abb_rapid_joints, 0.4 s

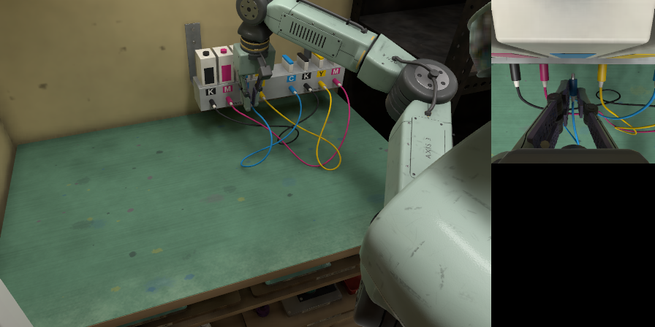R joints 61 108 -79 80 100 -97 40, 790 -189 139, 14 -4 -99, -32 -95 0, 12. Torso joints 592. Base. Camera 128 339 628, 61 -47 -63, -61 -79 0
MoveAbsJ [60.7,107.7,-78.6,79.6,100.4,-97.4,40.4], vmax, fine, tool0;
g_MoveTo 11.6;
Set_torso [592.0];
Set_base [0.0,0.0,0.0];

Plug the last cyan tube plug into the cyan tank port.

MoveAbsJ [57.9,107.4,-79.5,74.7,99.4,-97.8,38.1], vmax, fine, tool0;
g_MoveTo 0.0;
Set_base [-0.1,0.0,0.0];
